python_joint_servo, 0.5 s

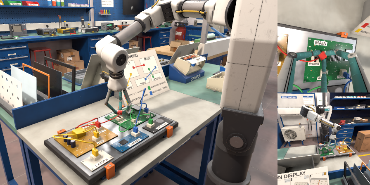R joints 94 35 -119 101 -105 77 17, 491 -199 929, 11 -30 -95, -62 -76 17, 20, tips 0 -18 200, 12 6 198, -15 10 199. Torso joints 482. Base. Camera 36 580 1377, 39 -84 -37, -90 -43 2
arm.servo_j([1.647, 0.616, -2.075, 1.756, -1.840, 1.348, 0.303])
arm.gripper.move(0.020)
arm.move_thumb(0.000, -0.018, 0.200)
arm.move_index(0.012, 0.006, 0.198)
arm.move_middle(-0.015, 0.010, 0.199)
torso.move(0.482)
base.move(0.000, 0.000, 0.000)

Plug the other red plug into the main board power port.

arm.servo_j([1.602, 0.316, -2.153, 1.672, -1.939, 1.634, 0.610])
arm.gripper.move(0.006)
arm.move_thumb(0.000, -0.014, 0.198)
arm.move_index(0.012, 0.007, 0.198)
arm.move_middle(-0.012, 0.006, 0.198)
